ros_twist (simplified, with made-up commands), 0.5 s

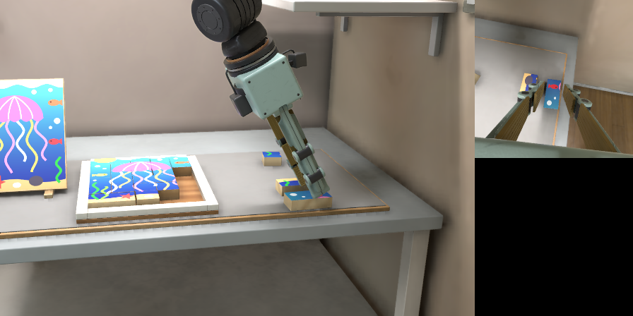R 645 -588 807, 3 -47 -88, -100 -6 0, 52. Base. Camera -298 -250 1164, 93 -20 -31, -20 -98 2

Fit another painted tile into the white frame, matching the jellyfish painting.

twist: {linear: {x: 0.000, y: 0.000, z: -0.018}, angular: {x: 0.00, y: 0.00, z: 0.00}}
gripper: {position: 0.052}
cmd_vel: {linear: {x: 0.000, y: 0.000}, angular: {z: 0.000}}
